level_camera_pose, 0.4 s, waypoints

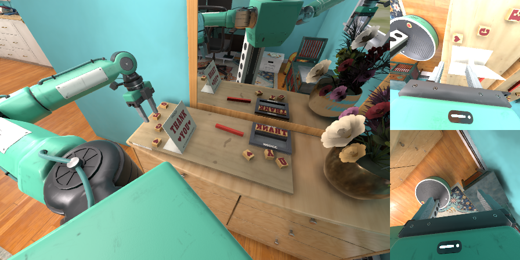R 528 265 -231, -1 100 0, 64 0 -76, 110. L -182 408 504, 26 96 -12, 39 1 92, 54. Base. Head 50 44. Camera 611, 0 70 71, 100 0 0
R632566192499600500564500424110 L454602376526596488539501592054 B500500500 E500500

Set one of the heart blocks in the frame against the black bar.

R632566192500600500564500423110 L452640377526596489537500593054
